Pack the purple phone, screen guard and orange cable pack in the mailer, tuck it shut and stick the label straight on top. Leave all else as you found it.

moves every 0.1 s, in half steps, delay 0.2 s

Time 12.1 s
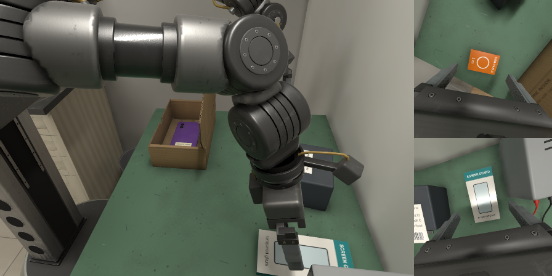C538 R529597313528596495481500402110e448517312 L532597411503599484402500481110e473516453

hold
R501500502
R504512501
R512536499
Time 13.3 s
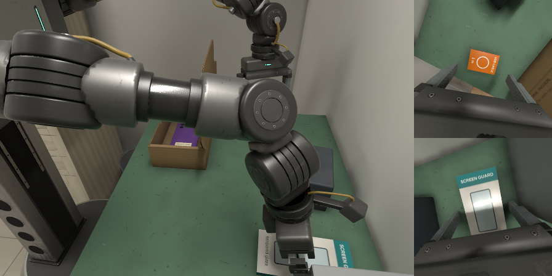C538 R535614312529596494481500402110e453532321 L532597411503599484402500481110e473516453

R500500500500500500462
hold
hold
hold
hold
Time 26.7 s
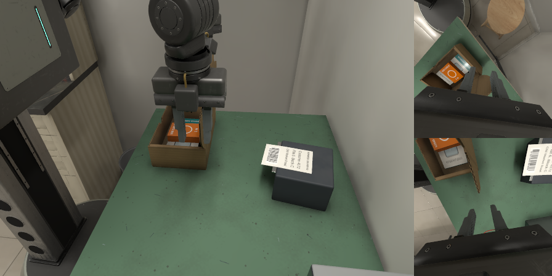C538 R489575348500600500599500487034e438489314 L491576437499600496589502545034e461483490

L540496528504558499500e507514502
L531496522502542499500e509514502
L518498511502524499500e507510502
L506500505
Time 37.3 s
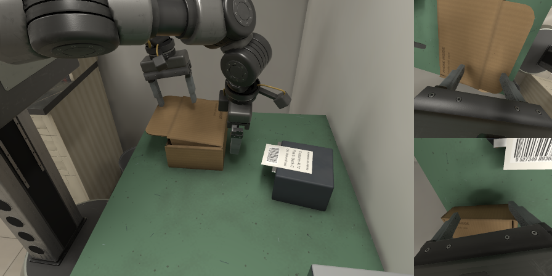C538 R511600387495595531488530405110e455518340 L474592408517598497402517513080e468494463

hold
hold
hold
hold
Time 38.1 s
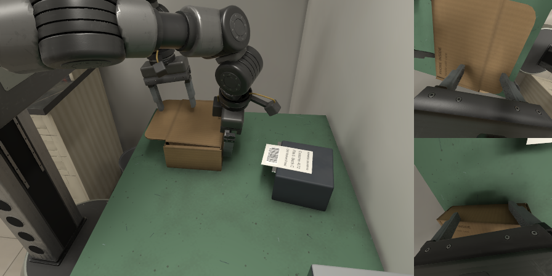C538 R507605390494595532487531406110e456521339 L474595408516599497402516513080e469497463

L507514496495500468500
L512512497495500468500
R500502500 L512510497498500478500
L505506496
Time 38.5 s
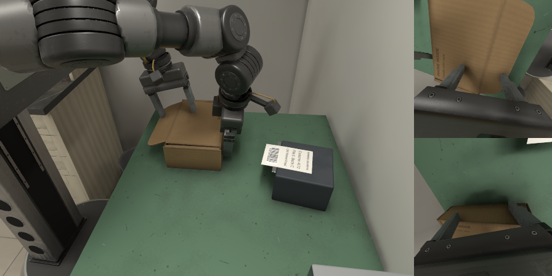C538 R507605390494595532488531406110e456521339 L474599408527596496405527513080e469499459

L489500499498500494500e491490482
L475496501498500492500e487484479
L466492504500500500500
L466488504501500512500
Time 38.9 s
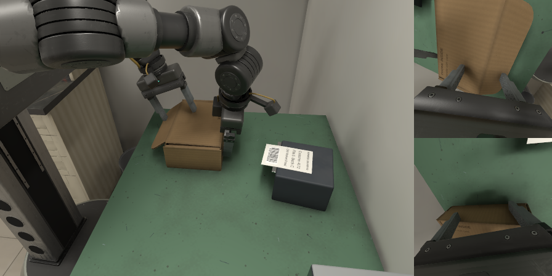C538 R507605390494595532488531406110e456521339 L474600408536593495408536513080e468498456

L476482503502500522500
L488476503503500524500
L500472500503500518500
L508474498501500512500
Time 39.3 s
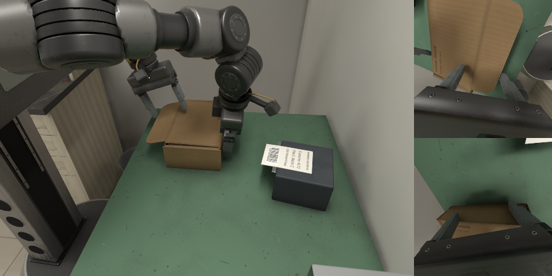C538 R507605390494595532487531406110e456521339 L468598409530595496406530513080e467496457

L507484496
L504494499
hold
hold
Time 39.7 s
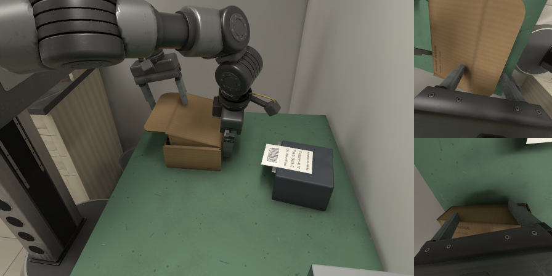C538 R507605390494595532487531406110e456521339 L469593408521598497403521513080e467494461

hold
L502500499
L506500498501500502500
L508502500
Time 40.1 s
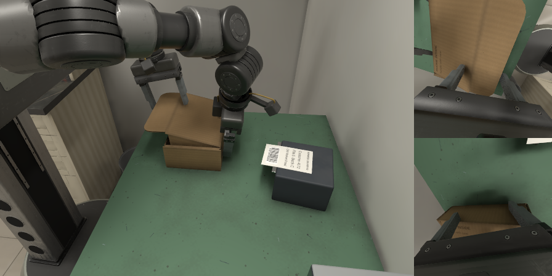C538 R507605390494595532487531406110e456521339 L469593408521598497403521513080e467494461

L510502499501500504500
L510500499501500502500
L510498499499500498500
L516496497499500488500
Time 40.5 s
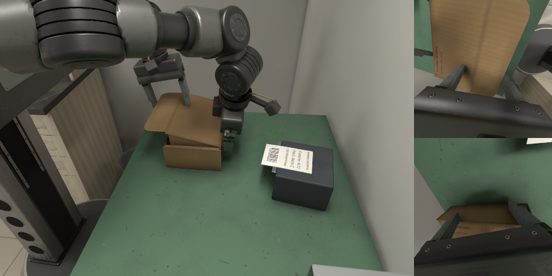C538 R507605390494595532487531406110e456521339 L471593408519598497403519513081e467494462

L520492496498500478500
L524492497496498472500
L526492497497498474500
L530494495498500478500
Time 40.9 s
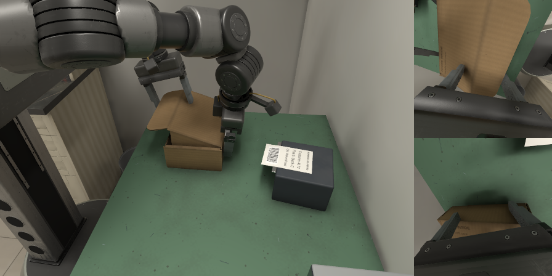C538 R508605390495595532487531406110e456521339 L473592408527596496405527513081e467494461

L534496496497500484500
L534500496e499500498
L534504496
L534508496501500502500
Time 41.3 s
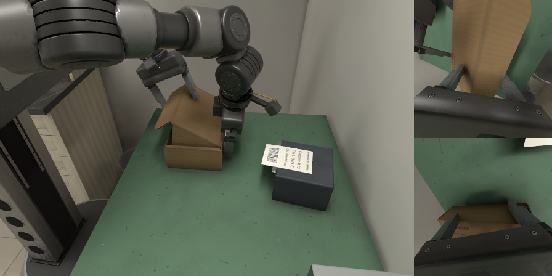C538 R508605390495595532486531406110e456521339 L478591407539592495409539513081e466492458

L534512496500500508500
L532514497502500514500
L529514498502498514500
L527516498502498514500
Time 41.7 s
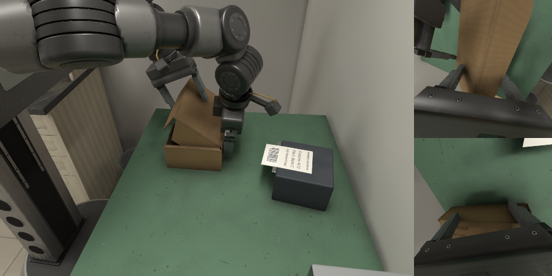C538 R508605390495595532486531406110e456521339 L484592406536593495408537513081e467494460

L522514498501500516500
L512512499502500520500
L504510501502500522500
L501514502503500524500
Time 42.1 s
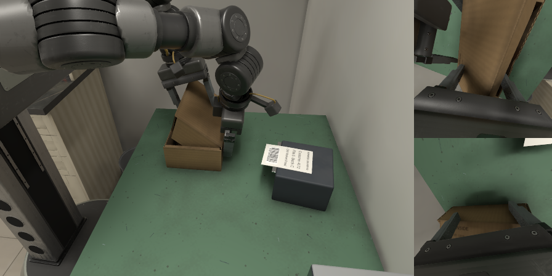C538 R508605390495595532486531406110e456521339 L488594406527596496405527513081e469497461

L498516501503500524500
L496518501502500520500
L494520502
L492518502501500512500
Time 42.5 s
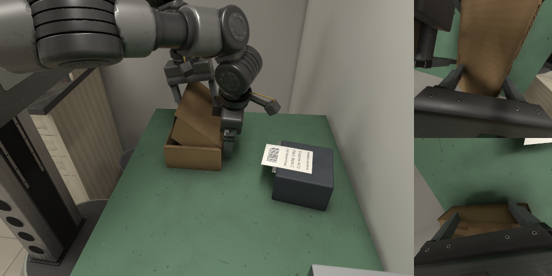C538 R507605390495595532487531406110e456521339 L488594406515599498402515513081e470499462

L492518502502500514508
L490516503503498518500
L490516503502498520518
L488516503501500518500
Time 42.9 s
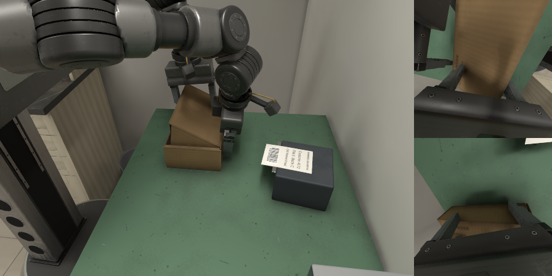C538 R507605390495595532487531406110e456521339 L487595406510600499401510514081e470500462

L490512503502500514509
L486512502503500510500
L488512501
L490514501
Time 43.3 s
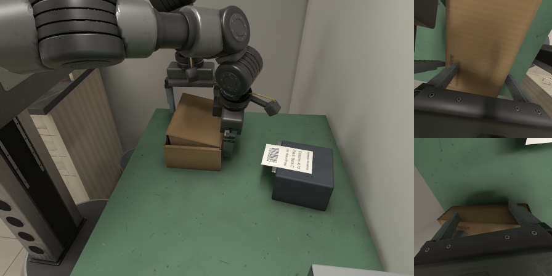C538 R507605390494595532487531406110e456521339 L485597406500600500401500513108e471503462

L494514502
hold
hold
R520488490507512490500 L503480510499500504460e494482508
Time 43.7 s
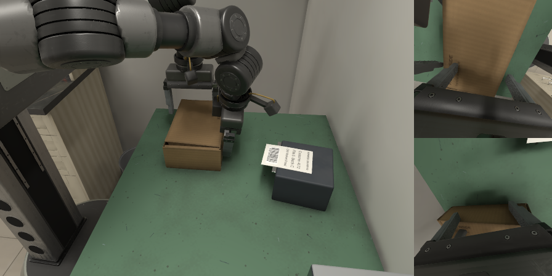C538 R507605390494595532488531406110e456521339 L484598406500600500401500513108e471503462

R537474479516526477460 L510450520499500504460
R541466461527540465460e470512355 L527424536501500502460
R530466452536546458460e452528331 L536420546502500499460
R517468445541550457460 L537432548501500498460
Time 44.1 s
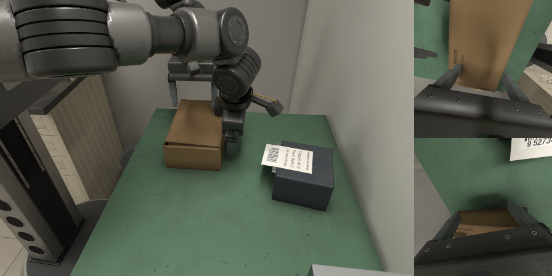C538 R512602388507592538481539410098e455521331 L486592409499600500401499513086e470500464

R507472446546548457460 L530452537499500498460
R501478446548546459467 L517474524500500500460
R496484445550546458500 L507490510500500500464
R495488439552544458500 L500498500
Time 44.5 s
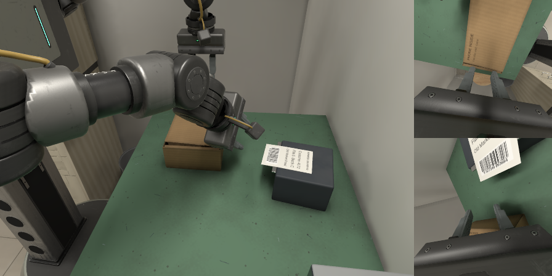C538 R515596377547571552470569434041e443530299 L493580418500600500401500513029e467492471

R493494435554540457500e408624427
R497502432553534455500e416626454
R504510434550530458500
R514514448542524465500
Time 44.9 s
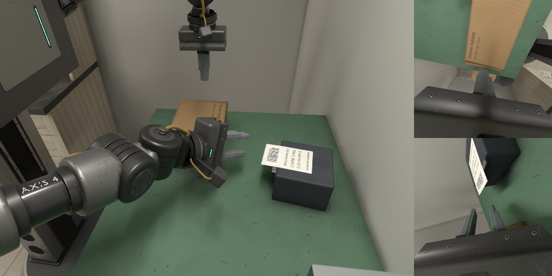C538 R514594365578533553479594471029e426551279 L493579418500600500401500513000e467491472

R523514466531516472500
R519510486518508482500
R507504496508504491500
hold
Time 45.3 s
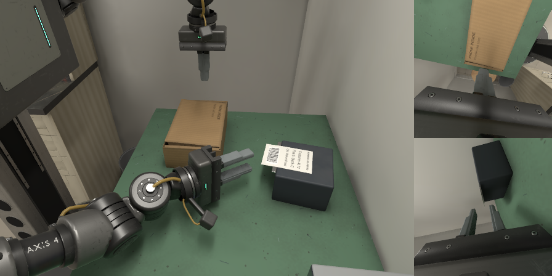C538 R517596355589502546498600498029e416571279 L493579418500600500401500513000e467491472

hold
hold
R522500512
R542500523
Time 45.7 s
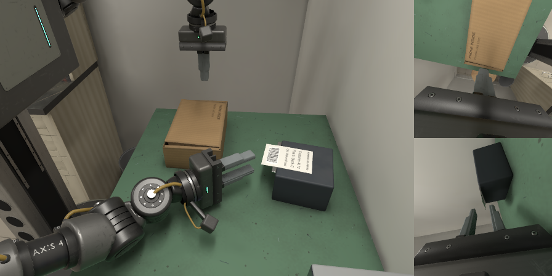C538 R517596355590500544500600500029e416574280 L493579418500600500401500513000e467491472

R547500526
R537500520
R521498508
R507498502
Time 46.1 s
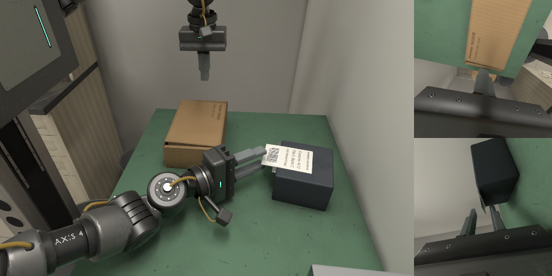C538 R525596359589500545500600500029e421575285 L493579418500600500401500513000e467491472

hold
R498500501500500500470
hold
hold
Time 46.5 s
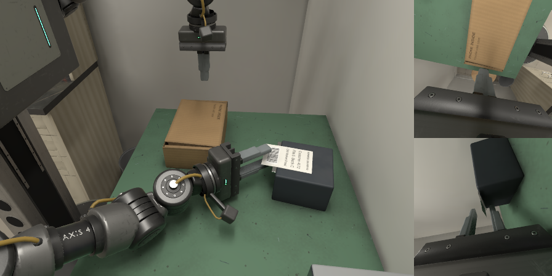C538 R526596360590500545500600500029e423575286 L493579418500600500401500513000e467491472

hold
hold
hold
R500500500
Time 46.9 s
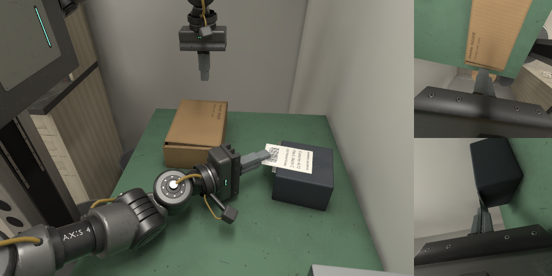C538 R526596360590500545500600500000e423575286 L493579418500600500401500513000e467491472

hold
hold
R494478502
R485456506
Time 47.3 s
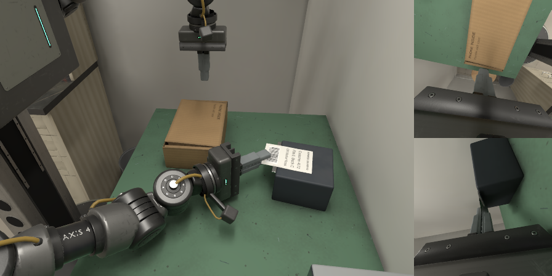C538 R526596360590500545500600500000e423575286 L493579418500600500401500513000e467491472

R465444515500498500500e493468475
R444446523500494500500
R420452538500490500500
R401460552500488500500
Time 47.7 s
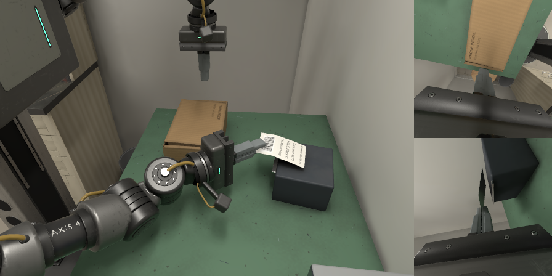C538 R522588362589500545500600500000e422572284 L493579418500600500401500513000e467491472

R390466564500486500500e480498481
R387472569500484500500e485506490
R388484574500484500500e490522503
R395498581500486500500e495544520
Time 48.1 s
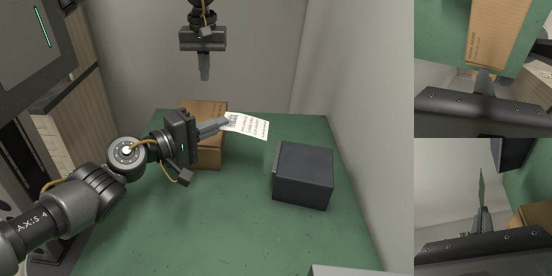C538 R502580372585500553500600500000e417570279 L493579418500600500401500513000e467491472

R413520586500488500500e502566541
R435538584501492498500e504582557
R465550566501496498500
R487548548
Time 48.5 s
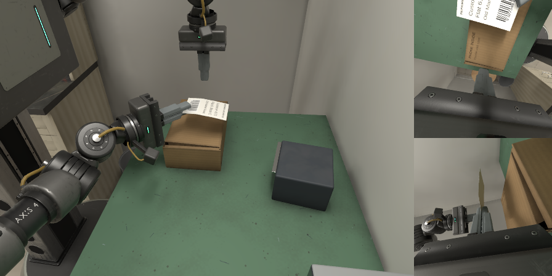C538 R482582388580501560499600499000e417577282 L493579418500600500401500513000e467491472

R499530523
R498512509
R500502500
hold
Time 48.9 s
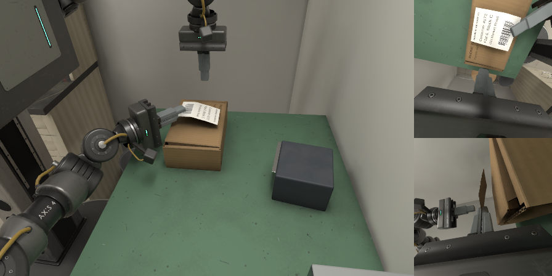C538 R480589397579500561500600500000e417589291 L493579418500600500401500513000e467491472

hold
L473522493
L448542486
L430560483
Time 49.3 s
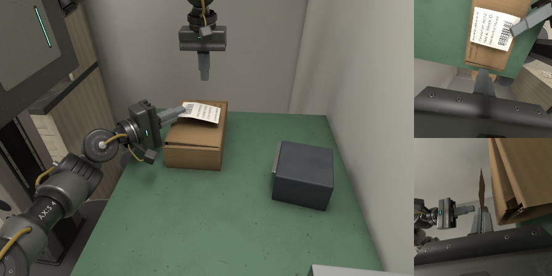C538 R480589397579500561500600500000e417589291 L493579418500600500401500513000e467491472

L432564482
L453562489e514532485
L479554494
L496544499
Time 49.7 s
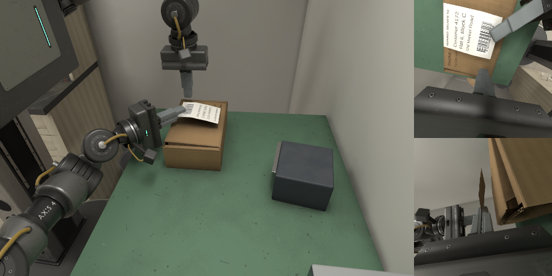C538 R480589397579500561500600500000e417589291 L480591415500600500401500513000e470497471

L501536502
L501522502
L501506502
L504480501
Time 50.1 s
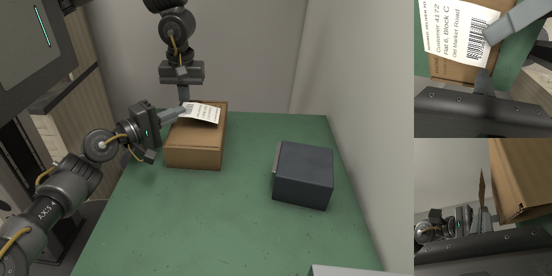C538 R480589397579500561500600500000e417589291 L478600414500600500401500513000e472502469

L514456498
L538444493
L555450490
L563462488
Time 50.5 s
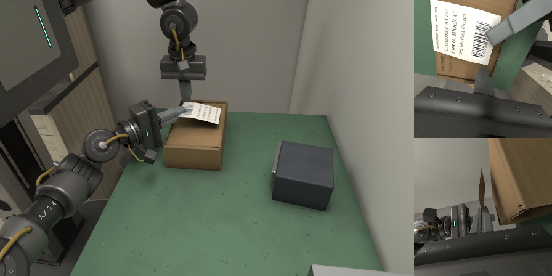C538 R480589397579500561500600500000e417589291 L481594414500600500401500513000e471500470

L555472490e489484478
L534484494
hold
hold
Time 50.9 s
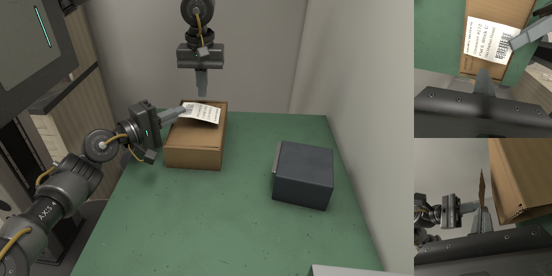C538 R480590397579500561500600500000e417589291 L492587412500600500401500513000e469496467

hold
hold
R500512500 L506502469
R500522500 L511506438
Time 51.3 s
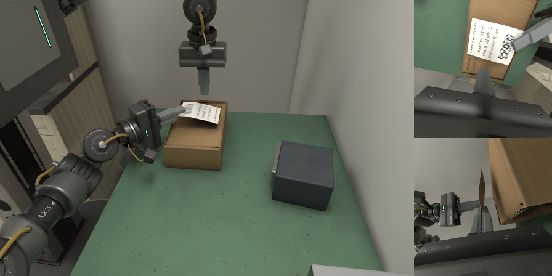C538 R480589397579500561500600500000e417589291 L493587412500600500401500513000e469496466

R499518498 L514514421
R499508498 L513522425
L510536449
L504548478
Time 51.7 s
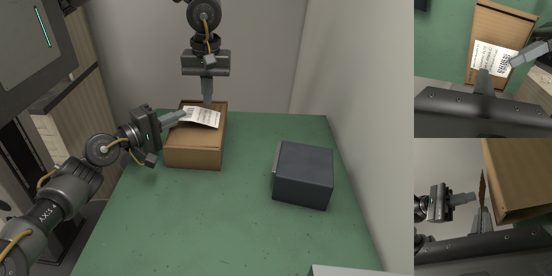C538 R480592396579500561500600500000e416591292 L495588400500600500401500513000e468498456

L501548498
R501498502500500500513 L501538502
L500522500
R499496498
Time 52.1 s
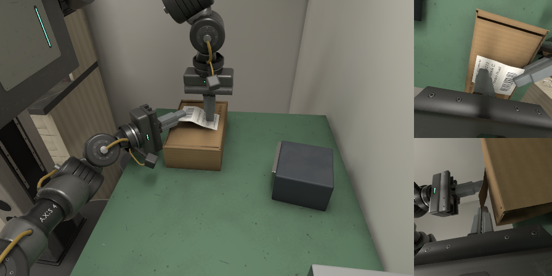C538 R480593397579500561500600500000e416591292 L496597396500600500401500513000e469505448

hold
R502498499
hold
hold
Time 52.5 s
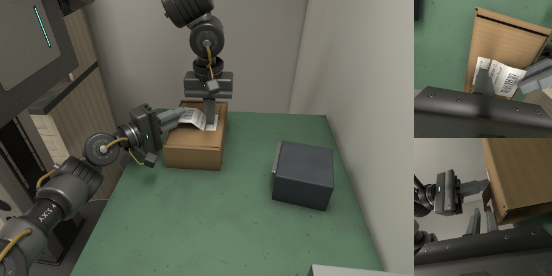C538 R479592397579500561500600500013e416591292 L496599395500600500401500513000e469507448

hold
hold
hold
R492500500
R483500499
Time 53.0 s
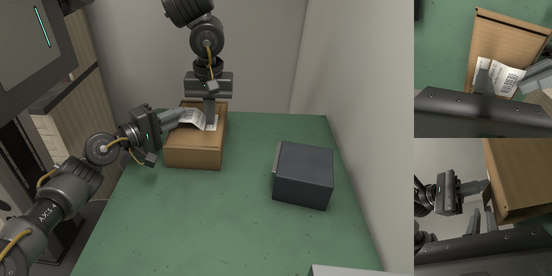C538 R480592397579500561500600500013e416591292 L496599395500600500401500513000e469507448

R472500498
R467496495 L500500500
R466490477 L498492501
R467484453500500500540 L492482500
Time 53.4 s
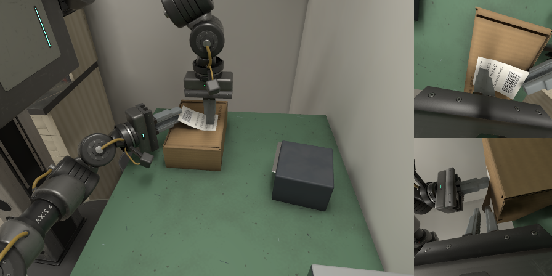C538 R476592397579500561500600500013e414592291 L496599395500600500401500513000e469507448

R472478419500500500540e454444422 L470482503e494478514
R474474391500500500540e439416399 L448490507
R482480376500500500540 L456508507
R488490381500498500540 L478522502
